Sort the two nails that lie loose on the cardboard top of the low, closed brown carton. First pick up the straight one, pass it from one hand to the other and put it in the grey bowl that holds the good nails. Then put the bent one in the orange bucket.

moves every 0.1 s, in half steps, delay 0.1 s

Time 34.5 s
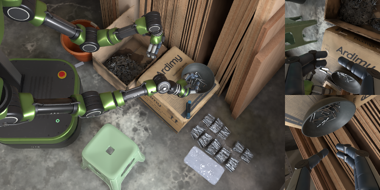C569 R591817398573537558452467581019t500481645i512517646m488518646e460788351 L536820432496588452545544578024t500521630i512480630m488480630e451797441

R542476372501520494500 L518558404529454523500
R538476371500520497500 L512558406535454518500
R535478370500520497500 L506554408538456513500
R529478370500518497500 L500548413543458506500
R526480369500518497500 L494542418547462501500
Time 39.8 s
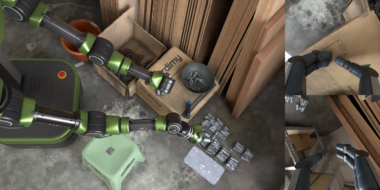C569 R606808334589532533477468592019t500481645i512517646m488518646e466786329 L544851401500600501483499599010t500514629i512486630m488486630e468771410

Lt500496500i500505500m500505500
Lt500496501i500505500m500505500
L496502501t500496501i500505500m500505500
Lt500500501i500501500m500500501
L496504501t500498498i500502498m500502498
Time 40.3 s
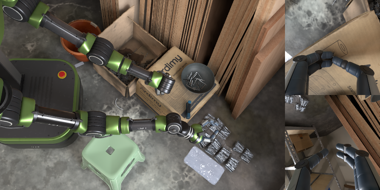C569 R606807334589532533477468592019t500481645i512517646m488518646e466786329 L544851401500600500483500599000t500508629i512493631m488493631e468771410

hold
L496504501t500497499i500503499m500503498
Lt500498500m500503499
L496504501
Lt500498500
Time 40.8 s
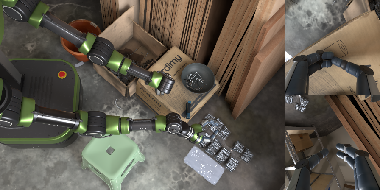C569 R606807334589532533477468592019t500481645i512517646m488518646e466786329 L544852401500600500483500598000t500507628i512494630m488493630e469770410

hold
hold
L496498501
L496492501
L496486501
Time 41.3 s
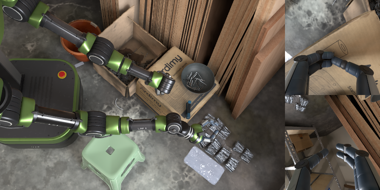C569 R606807334589532533477468592019t500481645i512517646m488518646e466786329 L544852401500600500483500598000t500507628i512494630m488493631e469770410

L497480502
L498474501t500496498i500503498m500504498
L497476502i500504498
L496482501t500495497
Lm500505497
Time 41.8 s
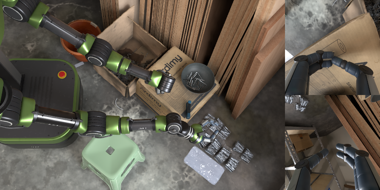C569 R606807334589532533477468592019t500481645i512517646m488518646e466786329 L544848401500600500483500599000t500506629i512494630m488494631e466774411

Lt500494496i500504497
hold
Lt500493495i500505497m500506497
hold
R498490501e503490500 L498490501t500492494i500506497m500507496e503488500
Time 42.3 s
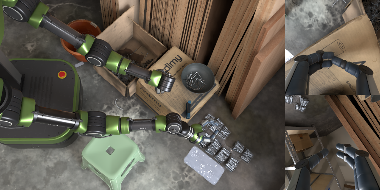C569 R606808334589532533477468592019t500481645i512517646m488518646e466786329 L543847401500600500483500599000t500506629i512495630m488494631e466775411

R498478501e503476500 L498478501e503474500
R498460501e503460500 L498460501e503458500
R497444500e503450500 L498446501e501450502
R497436500e503446500 L498436501e500450500
R497438500e503446500 L498440501e500450500
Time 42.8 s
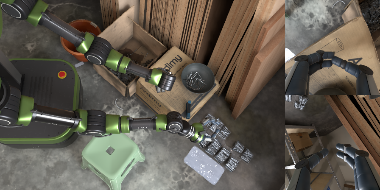C569 R606802334589532533477468592019t500481645i512517646m488518646e466781329 L543841401500600500483500599000t500506629i512495630m488494631e466770411

R500444500e503446500 L498444501e500448500
R500448500e503446500 L497450500e503448500
R498448501e503448500 L497450500e503448500
R497448500e503448500 L497450500e503448500
R497450500e503448500 L498450501e503446500
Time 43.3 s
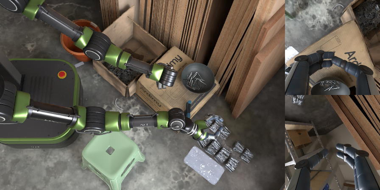C569 R606790334589532533477469592019t500481645i512517646m488518646e466770329 L543829401500600500483500599000t500506629i512495630m488494631e466760411

R498450501e503446500 L498450501e503446500
R498450501e503446500 L498450501e503446500
R498450501e503446500 L498450501e503446500
R497454500e503448500 L498454501e504444499
R497466500e503452500 L498466501t500491493e506444498
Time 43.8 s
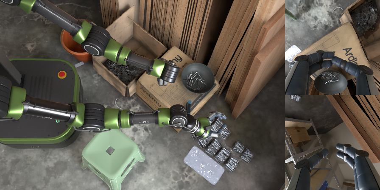C569 R606779334589532533477468592019t500481645i512517646m488518646e466759329 L543818401500600500483500599000t500506629i512495630m488494631e466749411

Re503468500 Le504462499
R498492501
hold
hold
hold
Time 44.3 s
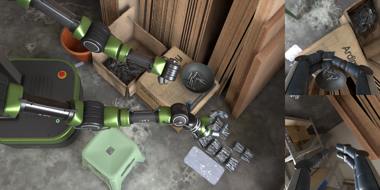C569 R606775334589532533477468592019t500481645i512517646m488518646e466753329 L543815401500600500483500599000t500506629i512495630m488494631e466743411

hold
L482496516499498493500
L466496532498496488500
L452496546498494484500t500490493
L440494560497492477500t500489491i500507496m500508495
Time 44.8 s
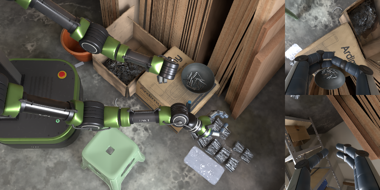C569 R606775334589532533477468592019t500481645i512517646m488518646e466753329 L542814403503600500482500598000t500506629i512495630m488494631e461750413

L426494574498490471500t500488490m500509495
L412496588497488467500t500487490i500508495m500510495
L400492600497486464500
L391492610497486464500
L386492616499484470500
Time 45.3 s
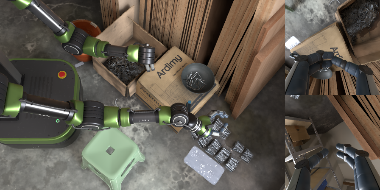C569 R606775334589532533477468592019t500481645i512517646m488518646e466753329 L526813419524597498475508597000t500506629i512495630m488494631e436775425

L384492618501484479500
L387492618503482488500
L387492618505484496500
L388492617505484506500
L388492617506484511500
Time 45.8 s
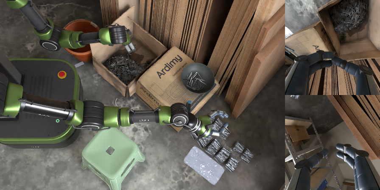C569 R606775334589532533477469592019t500481645i512517646m488518646e466753329 L500811447539592503465512593000t500506629i512495630m488494631e402787436

L390492615507482515500
L387494612505482516500
L385500606504478518500
L382510596501476517500
L378520584496472518500
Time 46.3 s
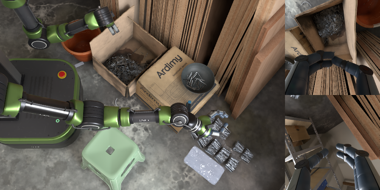C569 R606775334589532533477469592019t500481645i512517646m488518646e466753329 L476810472528595510452505587000t500506629i512495630m488494631e388788437

L374530572494468518500
L366542560491464520500
L363552550486462521500
L363560540485460522500
L371570534483460521500
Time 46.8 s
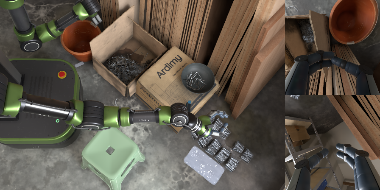C569 R606775334589532533477469592019t500481645i512517646m488518646e466753329 L450817485514599508433503575000t500506629i512495630m488494631e380787432

L390584526485464520500
L415602522485472517500
L447622514487482516500
L471638508489492512500
L490646503492498509500
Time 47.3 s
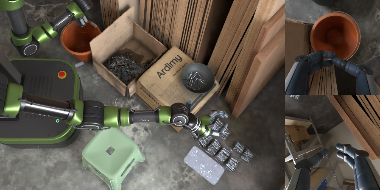C569 R606775334589532533477469592019t500481645i512517646m488518646e466753329 L428837491500600498417501556000t500506629i512495630m488494631e378786426

L496648501494500505500
L498646501
L499644498498500501500
L500642500
L500636500
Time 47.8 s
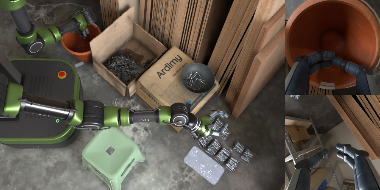C569 R606775334589532533477469592019t500481645i512517646m488518646e466753329 L426869492495600493417500555000t500506629i512495630m488494631e383787431

L499624498
L499608498
L499590498
L500574500
L500558500
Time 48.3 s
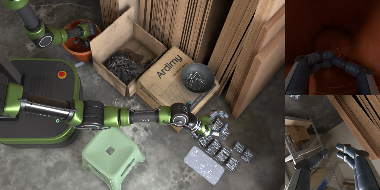C569 R606775334589532533477469592019t500481645i512517646m488518646e466753329 L426896491495600493417500555000t500506629i512495630m488494631e394788440

L500544500t500487489i500508496
L500524500
L500510500
hold
hold
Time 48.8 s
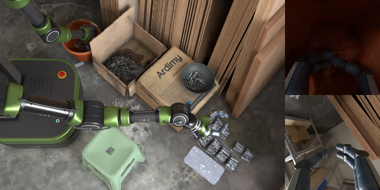C569 R606775334589532533477469592019t500481645i512517646m488518646e466753329 L426905491495600493417500555000t500506628i512495630m488494631e400787446

Lt500488490i500507497m500508496
Lt500494496i500503499m500504498
Lt500501500i500499500m500499500
Lt500502500i500498500m500498500
Lt500510502i500491500m500491500
Lt500514501i500487500m500487500
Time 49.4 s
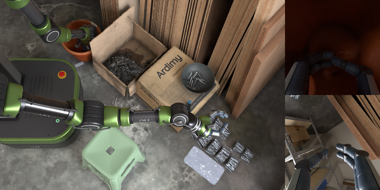C569 R606775334589532533477469592019t500481645i512517646m488518646e466753329 L426905491495600493417500555000t500507628i512494630m488493631e400787446

Lt500512501i500488500
hold
hold
hold
hold
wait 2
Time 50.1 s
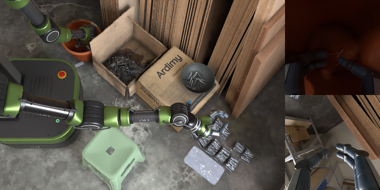C569 R606775334589532533477469592019t500481645i512517646m488518646e466753329 L426905491495600493417500555022t500520629i512481630m488481631e400787446

hold
L500498500
L500484500
L500462500
L500432500
L499410498
L499396498
L499390498
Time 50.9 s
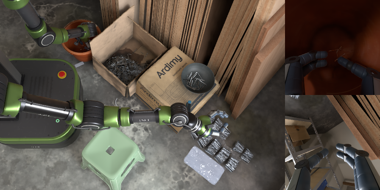C569 R606775334589532533477469592019t500481645i512517646m488518646e466753329 L426894491495600493417500555022t500520629i512481630m488481631e390788437

L500386500
L500384500502498499500
L500380500
L499376498503500498500
L499372498503500498500
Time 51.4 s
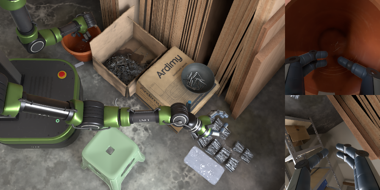C569 R606775334589532533477469592019t500481645i512517646m488518646e466753329 L426868491496600494416500555022t500520629i512481630m488481631e381787429

L499370498503500498500
L500382500503500498500
L500400500503500498500
L500434500
L500466500
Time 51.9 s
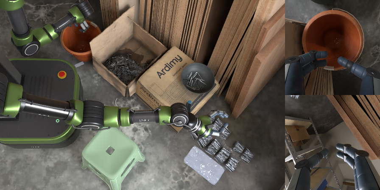C569 R606775334589532533477469592019t500481645i512517646m488518646e466753329 L426845491498600497416500555022t500520629i512481630m488481631e378786426

hold
hold
hold
hold
hold
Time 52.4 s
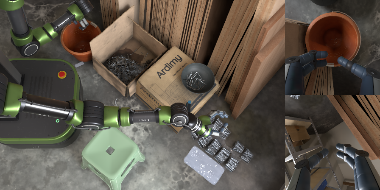C569 R606775334589532533477469592019t500481645i512517646m488518646e466753329 L426841491499600497416500555022t500520629i512481630m488481631e378786426

hold
hold
hold
hold
hold
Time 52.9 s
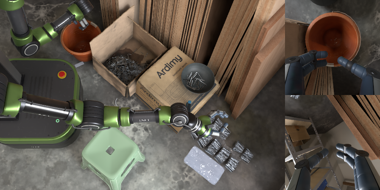C569 R606775334589532533477469592019t500481645i512517646m488518646e466753329 L426841491498600497416500555022t500520629i512481630m488481631e378786426

done
